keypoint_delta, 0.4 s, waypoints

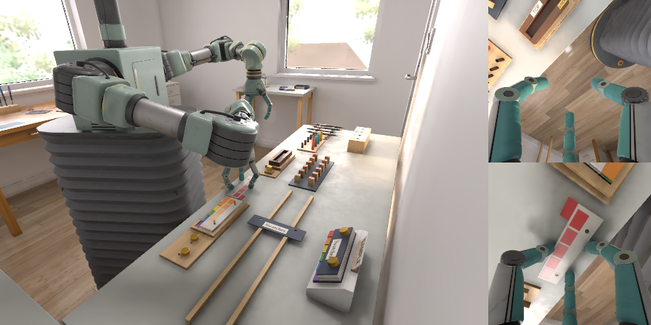R -21 445 782, 0 100 0, -86 0 51, 57, tips 0 -35 147, 32 19 147, -32 19 147. L 37 291 1066, 1 100 0, -70 0 -72, 75, tips 0 46 146, 39 -23 146, -39 -23 146. Base. Camera 460, -1 43 90, 100 3 0

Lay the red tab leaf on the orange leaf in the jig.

R500504500479500511519500487t500509499i493496500m506496500 L500500500504500503498500496t500500500i501500500m499500500 B500500500
